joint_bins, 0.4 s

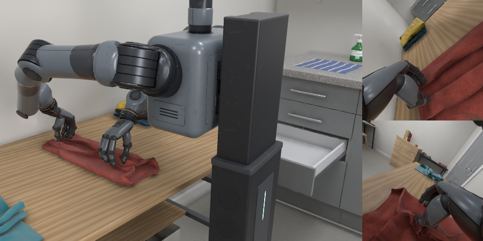R joints 75 56 -113 118 -39 5 111, 322 43 824, -14 22 -97, 12 97 20, 30, tips 17 24 124, 26 70 124, 6 70 125, -15 71 121. L joints 88 28 -125 55 -3 36 84, 643 -6 812, 10 4 -99, -6 100 3, 30, tips 17 -23 123, 26 -70 124, 6 -70 125, -15 -71 121. Torso joints 635. Base. Camera -498 900 1394, 52 -78 -34, -83 -56 2

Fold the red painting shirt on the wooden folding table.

126 127 130 127 129 128 127 79 128 128 128 128 128 128 128 128 128 128 128 128 128 129 128 127 128 130 128 81 128 128 128 128 128 128 128 128 128 128 128 128 128 128 128 128
